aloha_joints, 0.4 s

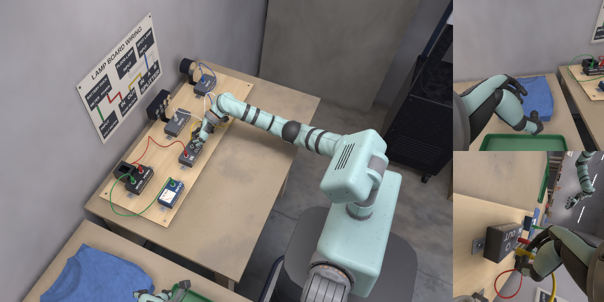R joints 59 31 -10 60 111 -86 -97, 682 -163 963, 72 32 -61, -40 92 1, 3, tips 15 26 91, 16 46 92, 6 38 51. L joints 2 83 27 115 104 -75 81, 470 400 1082, 23 -51 -83, -91 -41 0, 24, tips 14 -14 90, 13 -64 91, 5 -37 62. Torso joints 230. Base. Camera 179 554 2120, 25 -52 -82, -90 -43 0
[0.030, 1.454, 0.467, 2.006, 1.809, -1.300, 1.417, 0.29, 0.014, -0.014, 0.090, 0.013, -0.064, 0.091, 0.005, -0.037, 0.062, 1.034, 0.544, -0.177, 1.054, 1.945, -1.501, -1.688, 0.04, 0.015, 0.026, 0.091, 0.016, 0.046, 0.092, 0.006, 0.038, 0.051, 0.230, 0.000, 0.000, 0.000]

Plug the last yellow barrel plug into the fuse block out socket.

[0.029, 1.454, 0.468, 2.006, 1.809, -1.301, 1.417, 0.29, 0.013, -0.014, 0.090, 0.013, -0.064, 0.091, 0.005, -0.037, 0.062, 1.030, 0.531, -0.185, 1.037, 1.928, -1.494, -1.709, 0.00, 0.017, 0.041, 0.083, 0.020, 0.030, 0.080, 0.006, 0.038, 0.052, 0.230, 0.000, 0.000, 0.000]
